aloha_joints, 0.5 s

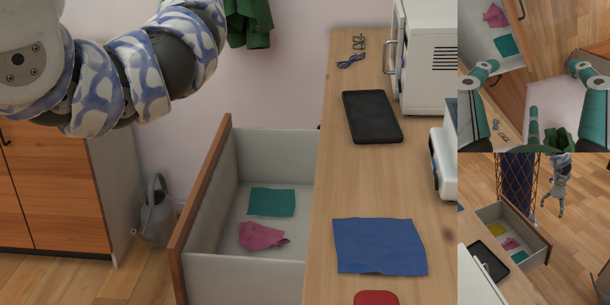R joints 1 33 -29 4 8 -37 -28, 680 326 1086, 0 0 -100, 6 100 0, 120, tips 0 -69 147, 59 34 147, -59 34 147. Torso joints 582. Camera -8 -840 1557, 47 73 -50, 81 -58 -8
[0.022, 0.576, -0.501, 0.073, 0.144, -0.649, -0.483, 0.85, 0.000, -0.069, 0.147, 0.059, 0.034, 0.147, -0.059, 0.034, 0.147, 0.582]

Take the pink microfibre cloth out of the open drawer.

[0.308, 0.540, -0.610, 0.034, 0.041, -0.576, -0.328, 0.59, 0.000, -0.055, 0.147, 0.040, 0.023, 0.147, -0.040, 0.023, 0.147, 0.582]
